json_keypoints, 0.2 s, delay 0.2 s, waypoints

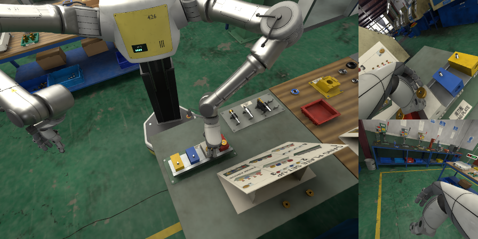R 541 -401 337, 35 -13 -93, -49 -87 -7, 51, tips 13 17 134, 26 84 135, 7 84 136, -11 43 71. L 571 179 111, 0 0 -100, -100 3 0, 32, tips 14 -26 134, 26 -74 135, 7 -74 136, -11 -47 60. Base. Camera 886 43 880, -55 3 -84, 18 98 -9
{"right": {"points": [498.2, -386.0, 448.7, 557.7, -370.2, 339.8, 523.4, -431.8, 335.1], "thumb": [13.1, 17.3, 133.7], "index": [26.0, 84.1, 135.5], "middle": [6.8, 84.2, 135.5], "ring": [-10.9, 43.3, 71.3]}, "left": {"points": [571.0, 178.6, 230.6, 545.1, 179.2, 110.6, 597.0, 177.9, 110.6], "thumb": [14.5, -25.7, 134.2], "index": [26.2, -74.1, 135.3], "middle": [7.0, -73.6, 135.5], "ring": [-11.1, -47.1, 60.3]}, "base": [0.0, 0.0, 0.000]}

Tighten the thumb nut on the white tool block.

{"right": {"points": [498.6, -386.5, 448.5, 558.1, -370.1, 339.6, 523.8, -432.3, 334.7], "thumb": [12.9, 17.6, 133.7], "index": [26.0, 84.8, 135.5], "middle": [7.1, 84.5, 135.6], "ring": [-10.9, 43.7, 70.5]}, "left": {"points": [571.1, 176.6, 230.0, 552.7, 158.5, 109.9, 590.7, 195.5, 110.2], "thumb": [14.0, -25.0, 134.2], "index": [26.2, -74.6, 135.3], "middle": [7.0, -75.4, 135.4], "ring": [-11.1, -44.5, 69.2]}}
